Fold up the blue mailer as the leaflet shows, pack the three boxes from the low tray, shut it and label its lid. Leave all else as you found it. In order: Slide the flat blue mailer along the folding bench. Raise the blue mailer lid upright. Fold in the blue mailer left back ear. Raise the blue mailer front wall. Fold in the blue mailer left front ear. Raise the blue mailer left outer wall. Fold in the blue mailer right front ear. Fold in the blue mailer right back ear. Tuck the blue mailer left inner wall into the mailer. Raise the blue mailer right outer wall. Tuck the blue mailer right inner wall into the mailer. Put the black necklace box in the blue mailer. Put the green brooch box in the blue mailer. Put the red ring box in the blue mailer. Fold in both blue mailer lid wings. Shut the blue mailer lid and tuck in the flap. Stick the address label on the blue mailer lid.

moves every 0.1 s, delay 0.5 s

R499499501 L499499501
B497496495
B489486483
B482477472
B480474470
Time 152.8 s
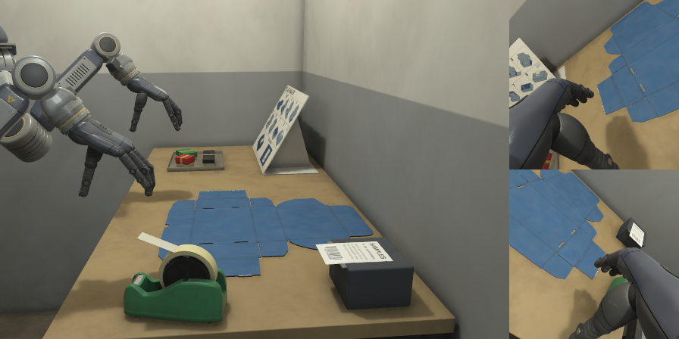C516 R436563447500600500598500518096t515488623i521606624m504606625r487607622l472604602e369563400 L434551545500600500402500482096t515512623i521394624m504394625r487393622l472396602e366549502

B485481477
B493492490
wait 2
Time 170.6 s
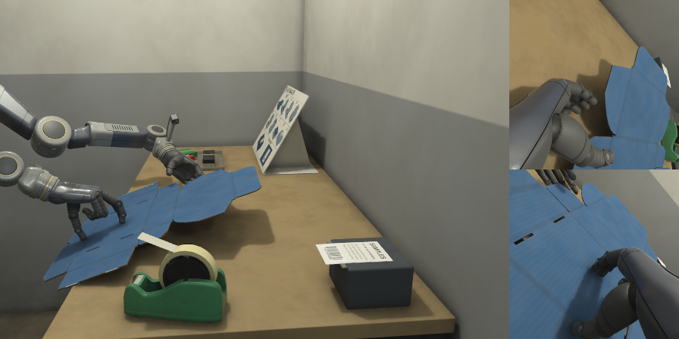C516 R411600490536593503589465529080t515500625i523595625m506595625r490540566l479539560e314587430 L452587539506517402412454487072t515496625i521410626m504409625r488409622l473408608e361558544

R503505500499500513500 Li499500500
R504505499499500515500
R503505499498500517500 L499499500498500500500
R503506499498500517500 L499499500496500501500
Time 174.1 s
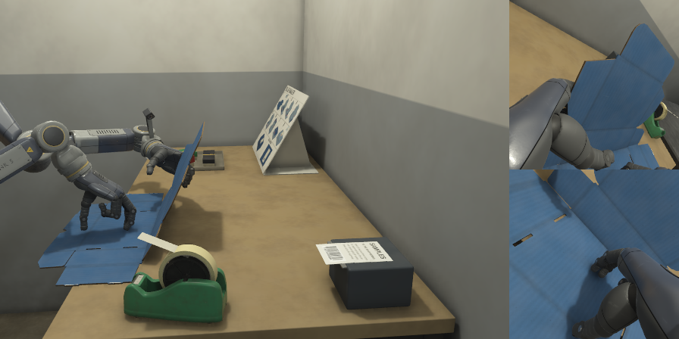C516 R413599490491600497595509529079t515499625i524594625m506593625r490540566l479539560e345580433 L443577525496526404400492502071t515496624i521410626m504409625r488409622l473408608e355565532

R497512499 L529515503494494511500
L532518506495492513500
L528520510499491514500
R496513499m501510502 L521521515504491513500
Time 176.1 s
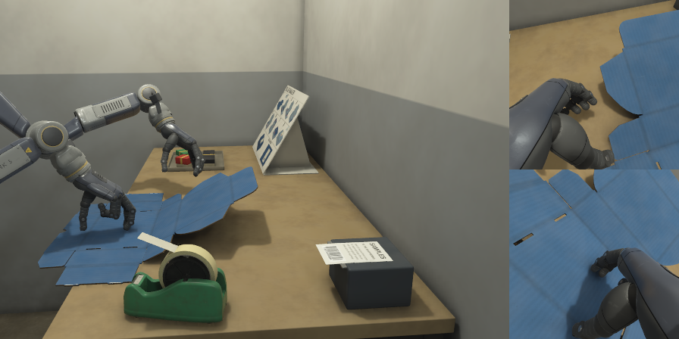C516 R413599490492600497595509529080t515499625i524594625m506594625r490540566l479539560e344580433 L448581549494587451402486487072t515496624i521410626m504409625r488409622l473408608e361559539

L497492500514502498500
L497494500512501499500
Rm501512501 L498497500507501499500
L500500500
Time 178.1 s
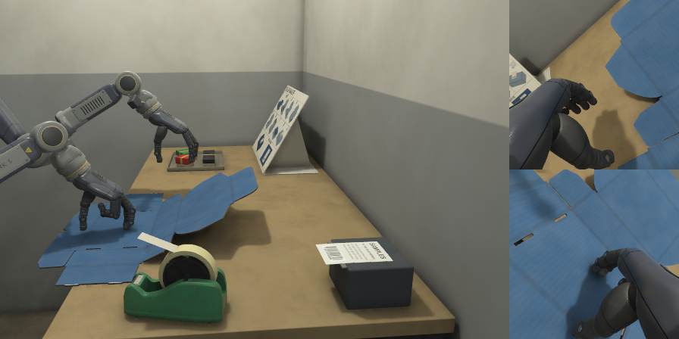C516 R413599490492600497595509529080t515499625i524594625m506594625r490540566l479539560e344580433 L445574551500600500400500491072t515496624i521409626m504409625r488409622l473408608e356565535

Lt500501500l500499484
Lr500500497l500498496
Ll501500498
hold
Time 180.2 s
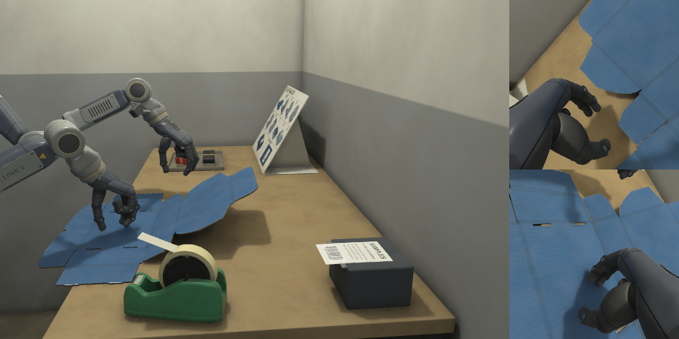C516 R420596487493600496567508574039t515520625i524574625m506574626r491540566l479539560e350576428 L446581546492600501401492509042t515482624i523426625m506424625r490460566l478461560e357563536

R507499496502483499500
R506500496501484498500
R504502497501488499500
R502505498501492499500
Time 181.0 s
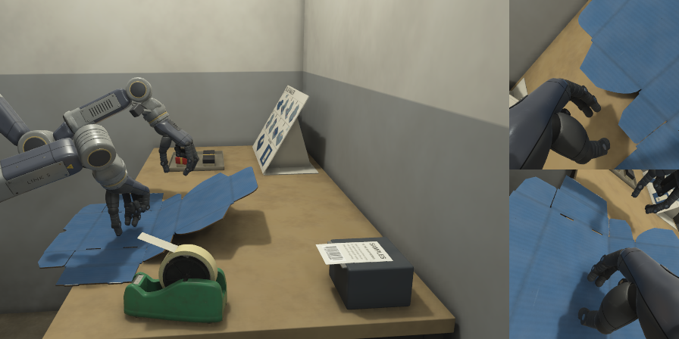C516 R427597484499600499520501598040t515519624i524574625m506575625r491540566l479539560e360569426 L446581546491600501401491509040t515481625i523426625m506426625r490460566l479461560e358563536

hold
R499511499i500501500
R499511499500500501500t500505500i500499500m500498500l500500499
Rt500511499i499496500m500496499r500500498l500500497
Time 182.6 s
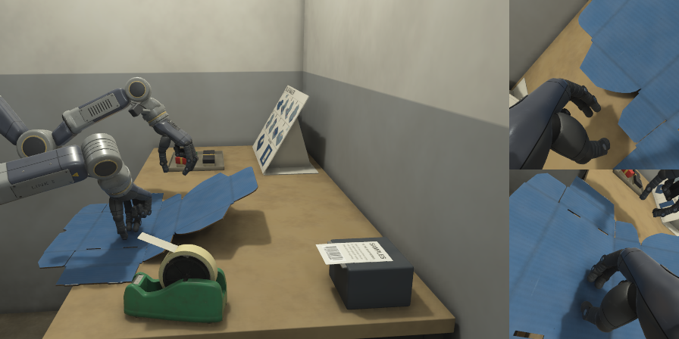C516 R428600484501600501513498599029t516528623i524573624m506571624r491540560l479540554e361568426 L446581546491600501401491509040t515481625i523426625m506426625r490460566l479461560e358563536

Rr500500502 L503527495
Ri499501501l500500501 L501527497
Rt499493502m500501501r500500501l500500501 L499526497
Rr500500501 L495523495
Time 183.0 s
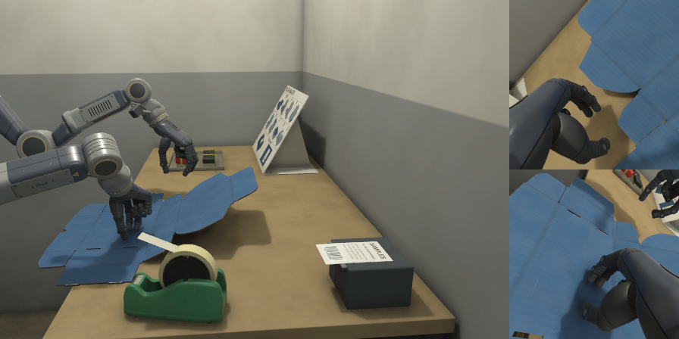C516 R428600484501600501513499599030t516527623i524572625m506572625r490541561l478540555e361568426 L446583546491600501401491509040t515481625i523426625m506426625r490460566l479461560e358563536

L488516493
L483505493500501499500
L484493497500502497500
Rl500500501 L484486498500504496500
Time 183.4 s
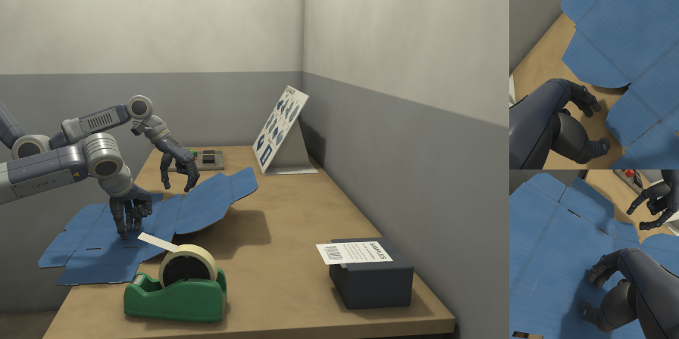C516 R428600484501600501513499599030t516527623i524572625m506573624r490541563l479539557e361568426 L446594544491600501401491509040t515481625i523426625m506426625r490460566l479461560e355566536

Rr500500501 L483485496499507495500i501504500
L482486492498509494500i501505500
L483488486498511492500i501505500
L487491478498512490500i501505500
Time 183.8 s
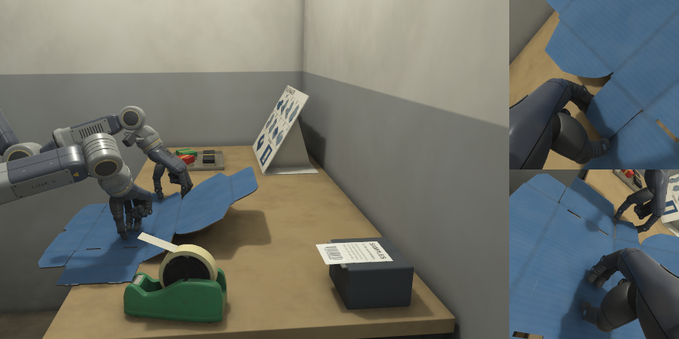C516 R428600484501600502513498599030t516527623i524572625m506573625r490541564l479539558e361568426 L441598542493600501401493510041t515481625i523423625m506426625r490460566l479461560e349571535

L494495471498511491500
L502501468498509492500
L509508468497505493500
L512515472497501494500i500499500
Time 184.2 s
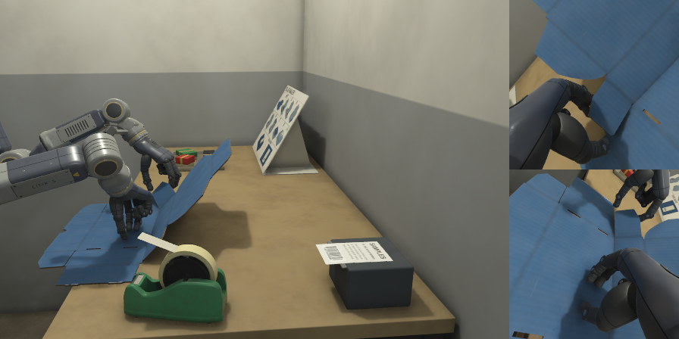C516 R428600484501600502513498599030t516527623i524572625m506573625r490541565l478539559e361568426 L434592540503600499402503520041t515481625i524424625m506426625r490460566l479461560e342576535

L512521478498500494500
L510520486498500495500i500497500
L506511494i500497500
L502503499i500497500
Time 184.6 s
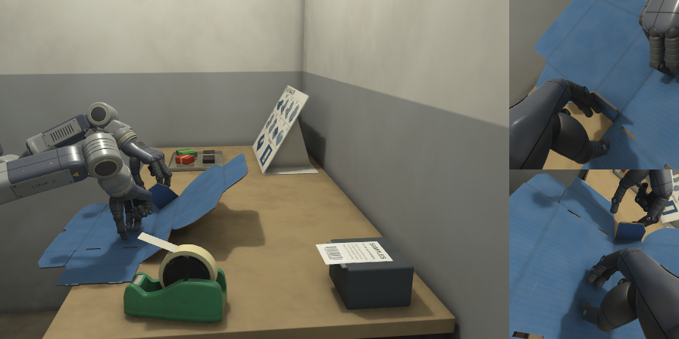C516 R428600484501600502513498599030t516527623i524572625m506573625r490541565l478539559e361568426 L433590527517598494407518534038t515481625i524429625m506426625r490460566l479461560e334580533

hold
L499496503
L494486511502500503500i500498501
L489479522503499507500
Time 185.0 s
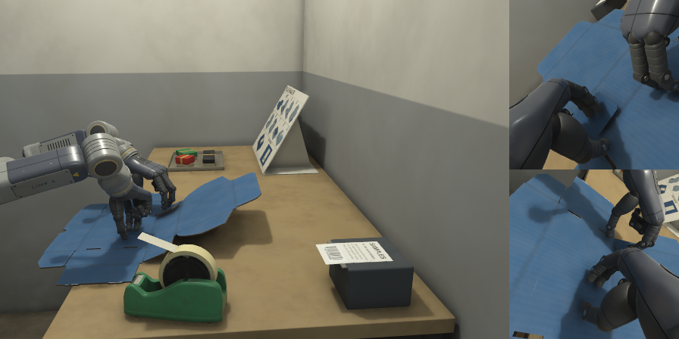C516 R428600484501600502513498599030t516527623i524572625m506573625r490541565l478539559e361568426 L438598518524597491409526533039t515481625i524428625m506426625r490460566l479461560e331581532

L487481535503497510500i499499500e514494501
L484480538502494509500i500501500
L479471527501489503500
L475464517500485498500i500501500
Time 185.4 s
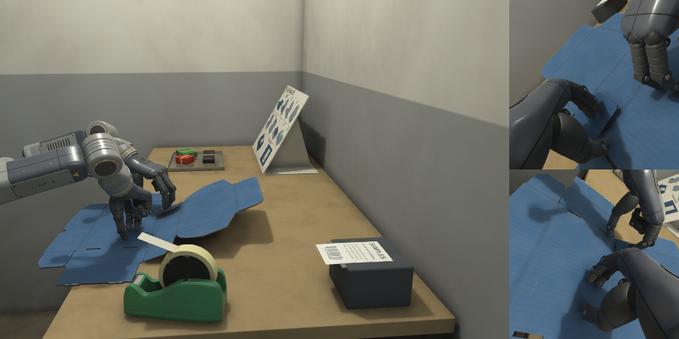C516 R428600484501600502513498599030t516527623i524572625m506573625r490541565l478539559e361568426 L437596519523597491409525533040t515481625i524426625m506426625r490460566l479461560e330581532

L476465510500486497500
L483474506500489498500
L492488502
R498519497
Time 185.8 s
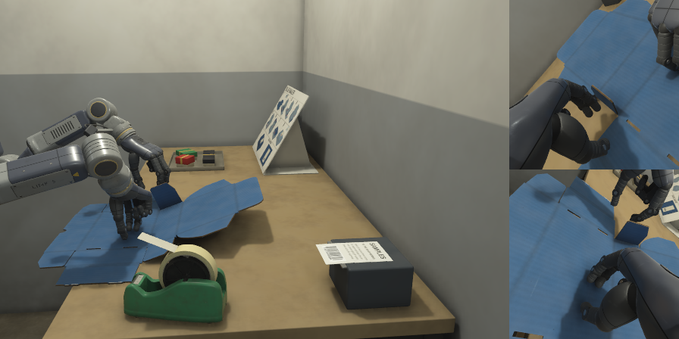C516 R428600484501600502513498599030t516527623i524572625m506573625r490541565l478539559e361568426 L430586534513599496405514527040t515481625i524425626m506426625r490460566l479461560e335579533

hold
L502500500500500500500
hold
hold
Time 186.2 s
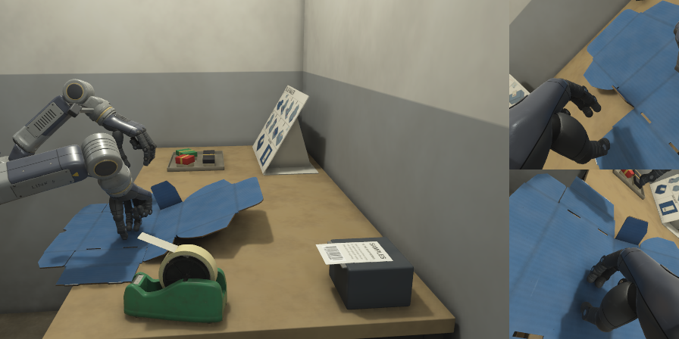C516 R428600484501600502513498599030t516527623i524572625m506573625r490541565l478539559e361568426 L420573538518598499402518509040t515481625i524426626m506426625r490460566l479461560e333581533

L502501499
L502500499
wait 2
L490503494500496497500
L478505487500491493500
L469506482501488490500
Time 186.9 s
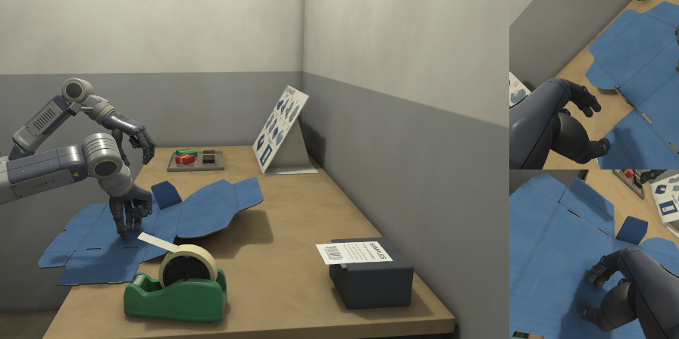C516 R428600484501600502513498599030t516527623i524572625m506573625r490541565l478539559e361568426 L421573538518598499402518509040t515481625i524426626m506426625r490460566l479461560e333580533

L464507479501487489500
L462510476501487489500
L463514474501488489500
L466521471501491489500
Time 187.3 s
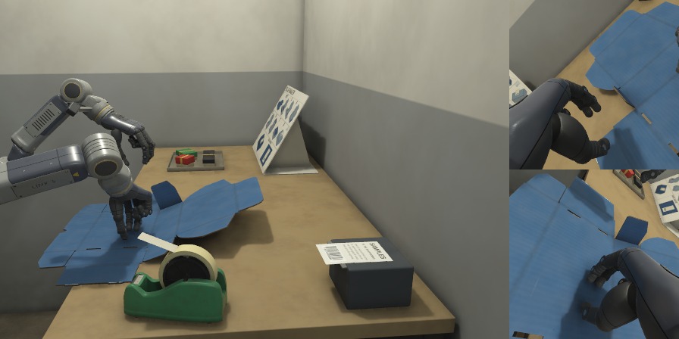C516 R428600484501600502513498599030t516527623i524572625m506573625r490541565l478539559e361568426 L419573537519598499402519506040t515481625i524426626m506426625r490460566l479461560e330582532

L469528469501494489500
L473533468501497490500
L477534469502499492500
L484532475501500494500
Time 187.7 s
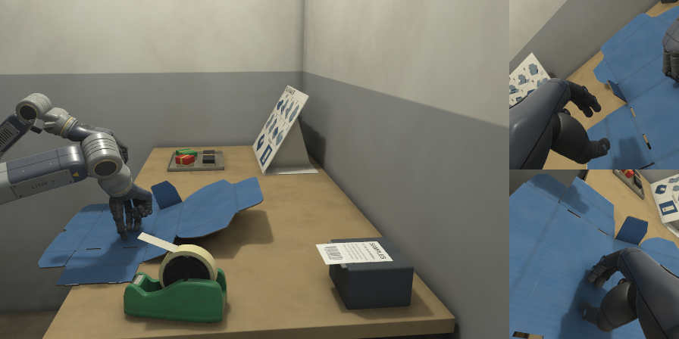C516 R428600484501600502513498599030t516527623i524572625m506573625r490541565l478539559e361568426 L404576529535593506407535488040t515481625i524426626m506426625r490460566l479461560e303587537

L494529483501500495500
L506525492
L515519498
L520508502
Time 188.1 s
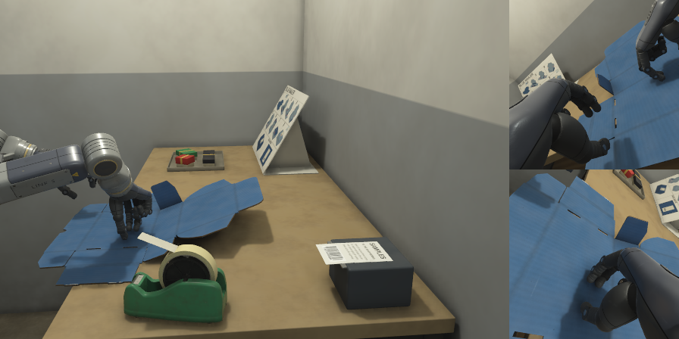C516 R428600484501600502513498599030t516527623i524572625m506573625r490541565l478539559e361568426 L389587515550586511416551481040t515481625i524426626m506426625r490460566l479461560e284584551

L519497502
L513486501499500502500
L511477501498500505500
L517474503498499510500t501495500
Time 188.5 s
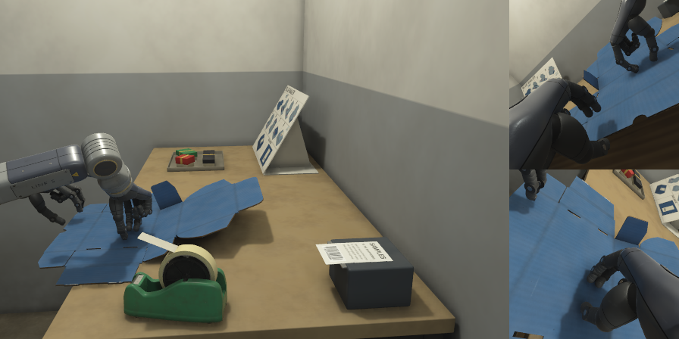C516 R428600484501600502513498599030t516527623i524572625m506573625r490541565l478539559e361568426 L386599507556582513420558482040t515481625i524426626m506426625r490460566l479461560e283583554

L524474503497499515500t502492499
L531479503496500517500t502490499
L536486503496501517500t502489499
L538494503497501513500t502488499
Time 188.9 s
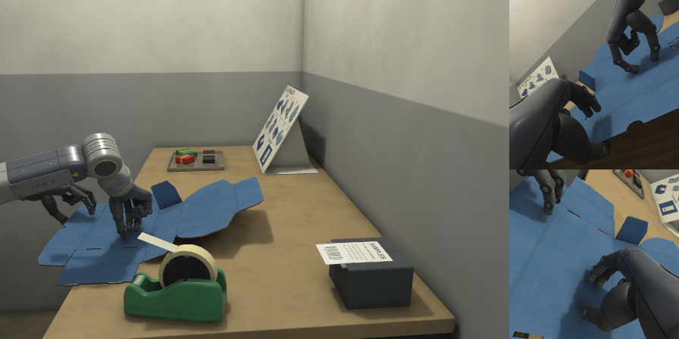C516 R428600484501600502513498599030t516527623i524572625m506573625r490541565l478539559e361568426 L392599507555583513420556482045t514485625i524426626m506426625r490460566l479461560e287584550

L538503504498500508500t502487499
L533512503499500504500t502487499
L527516503499500501500t502487499
L517511502t502486498
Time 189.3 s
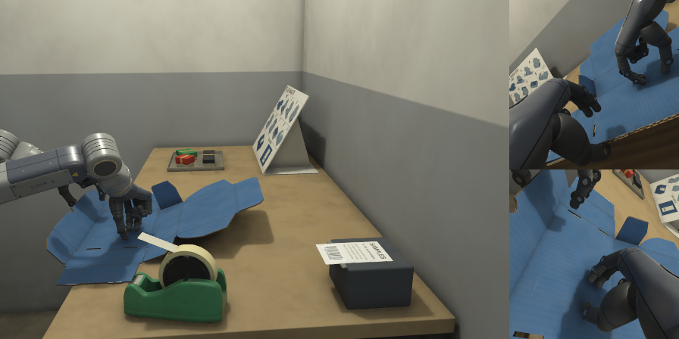C516 R428600484501600502513498599030t515527623i524572625m506573625r490541565l478539559e361568426 L401590509537592509410538479046t514487625i524426626m506426625r490460566l479461560e300587540

L508507502t504485498
Lt504482498
R498520498 L503506502t505480498
L495499501t505479497
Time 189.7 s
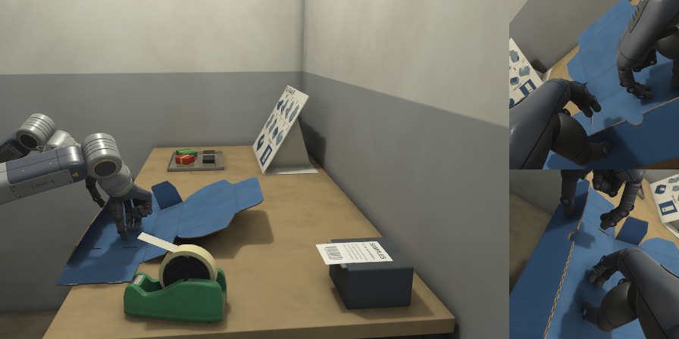C516 R428600484501600502513498599030t515527623i524572625m506573625r490541565l478539559e361568426 L415591510524597506405524478044t514485625i524426626m506426625r490460566l479461560e316585532

L484492499t505479497
L473490497501500495500t504484497
L465493497502500492500t502493499
L467493501502502493500t501498500
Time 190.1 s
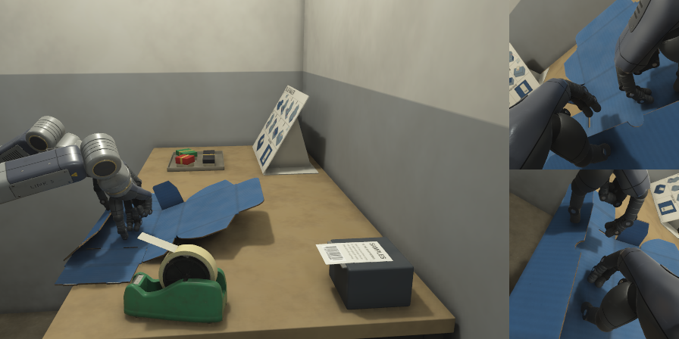C516 R428600484502600502513498599030t515527623i523572625m506573625r490541565l478539559e361568426 L418592510523597505405523478047t513487625i524426626m506426625r490460566l479461560e319585531

L475489506501505496500t500503501
L485482514500508502500t499506501
L492477523499509507500t498510502
L493484533499507506500t498510501
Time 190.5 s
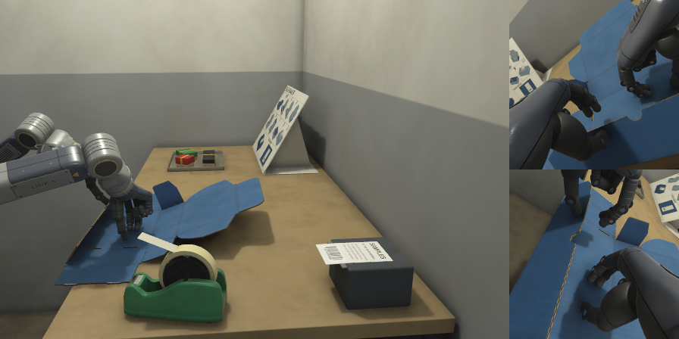C516 R428600484501600502513498599030t516527623i523572625m507573625r490541565l478539559e361568426 L411589509526596506406526478028t517469622i524426626m506426625r490460566l479461560e313586533

L493494541500503503500t498508501
L494499539
L496500531
L498501517
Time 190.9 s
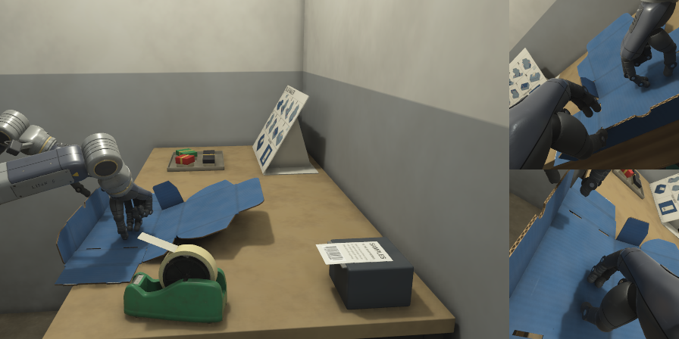C516 R428600484501600502513498599030t516527623i523572625m506573625r490541565l478539559e361568426 L399583512532595505406532485029t518469623i524426626m506426625r490460566l479461560e303587538

L500501505
hold
hold
hold
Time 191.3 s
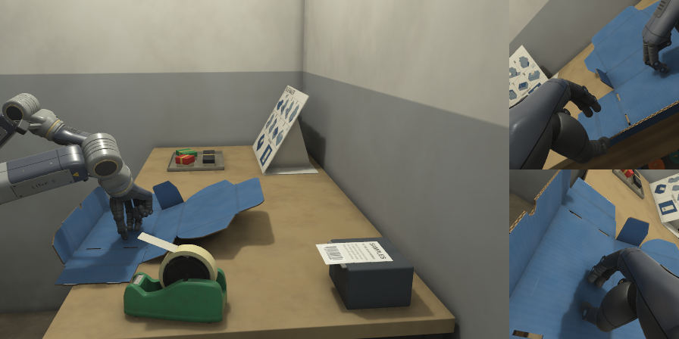C516 R428600484501600502513498599030t516527623i523572625m506573625r490541565l478539559e361568426 L396578528526596502404526491039t515480624i524426626m506426625r490460566l479461560e300587538

hold
L502501499
L502502499
hold
hold
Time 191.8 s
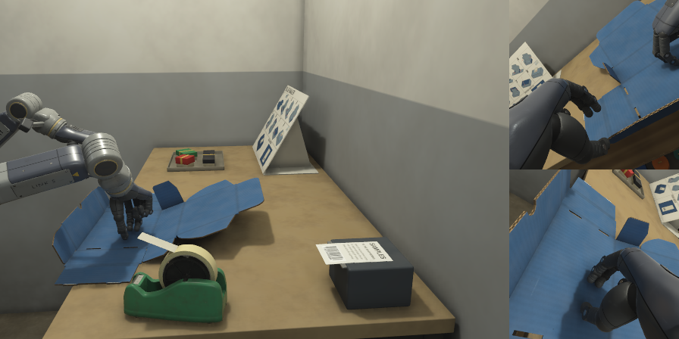C516 R428600484501600502513498599030t516527623i523572625m506573625r490541565l478539559e361568426 L395578533526596502404526491039t515480624i524426626m506426625r490460566l479461560e299587538

hold
L496507501500502499500
L493515502500503497500
L500523502500502498500
L510528501
R497520497 L515529501
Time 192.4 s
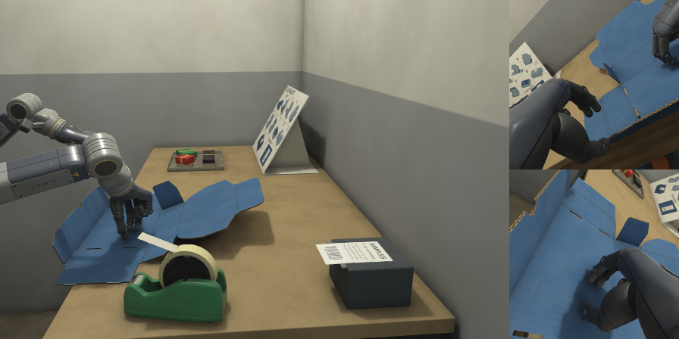C516 R428600484501600502513498599030t516527623i523572625m506573625r490541565l478539559e361568426 L395578533526596502404526491039t515480624i524426626m506426625r490460566l479461560e299587538

L517527500
L520519500500503500500
L522510499500507501500
L518503498501512502500
